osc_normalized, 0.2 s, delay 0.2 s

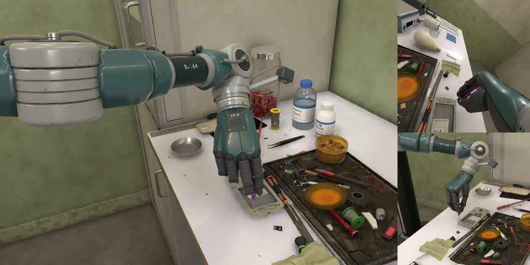R 619 -330 64, 5 -15 -99, -38 -92 12, 0, tips 16 41 124, 25 54 126, 6 52 125, -10 41 61, -21 40 56. Camera 398 -757 447, 26 83 -49, 94 -33 -8

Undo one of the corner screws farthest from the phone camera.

[0.010, 0.006, -0.023, 0.000, 0.000, 0.000, 1.00, 0.000, 0.000, 0.000, 0.000, 0.000, 0.000, 0.000, 0.000, 0.000, 0.000, 0.000, 0.000, 0.000, 0.000, 0.000]
